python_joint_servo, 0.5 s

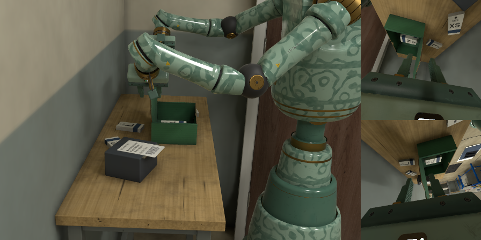R joints 57 30 -38 63 123 -105 -42, 562 -192 203, -1 68 -73, -100 -2 -1, 40. L joints 47 13 0 67 108 -137 -26, 553 203 200, 2 -68 -73, 100 2 0, 40. Torso joints 421. Base. Camera 427 1348 542, 3 -94 -35, -100 -4 3
right.servo_j([0.986, 0.530, -0.668, 1.096, 2.143, -1.839, -0.725])
right.gripper.move(0.040)
left.servo_j([0.815, 0.233, -0.008, 1.171, 1.881, -2.393, -0.460])
left.gripper.move(0.040)
torso.move(0.421)
base.move(0.000, 0.000, 0.000)

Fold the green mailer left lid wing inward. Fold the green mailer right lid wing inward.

right.servo_j([0.952, 0.426, -0.684, 1.035, 2.025, -1.738, -0.789])
right.gripper.move(0.035)
left.servo_j([0.751, 0.142, 0.001, 1.158, 1.693, -2.249, -0.588])
left.gripper.move(0.035)
